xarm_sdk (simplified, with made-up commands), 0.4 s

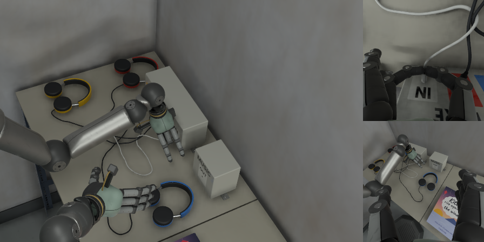R 469 18 1258, 44 72 -54, 84 -54 -2, 126, tips 0 -75 145, 23 74 147, 0 74 147, -23 74 147. L 633 439 897, 23 -1 -97, -29 95 -8, 0, tips 0 11 130, 23 -84 142, 0 -6 131, -23 -85 142. Base. Camera 459 -733 2374, 12 64 -76, 99 -11 6
right.set_servo_cartesian([468.5, 18.3, 1258.1, -177.7, -57.4, 55.5])
right.set_gripper_position(850)
right.move_thumb(0.0, -75.3, 145.1)
right.move_index(23.0, 73.6, 146.7)
right.move_middle(0.0, 73.6, 146.7)
right.move_ring(-23.0, 73.6, 146.7)
left.set_servo_cartesian([632.9, 438.5, 896.9, -175.6, 12.3, -162.0])
left.set_gripper_position(0)
left.move_thumb(0.0, 11.3, 129.9)
left.move_index(23.0, -83.8, 142.5)
left.move_middle(0.0, -6.0, 131.4)
left.move_ring(-23.0, -84.7, 141.9)
base.move(0.0, 0.0, 0.0)

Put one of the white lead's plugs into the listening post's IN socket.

right.set_servo_cartesian([467.2, 17.5, 1258.8, -177.8, -57.4, 55.6])
left.set_servo_cartesian([631.4, 437.7, 897.7, -175.6, 12.5, -162.1])
left.set_gripper_position(144)
left.move_thumb(0.0, 19.6, 129.1)
left.move_index(23.0, -101.6, 129.9)
left.move_middle(0.0, -18.0, 130.6)
left.move_ring(-23.0, -100.7, 130.9)
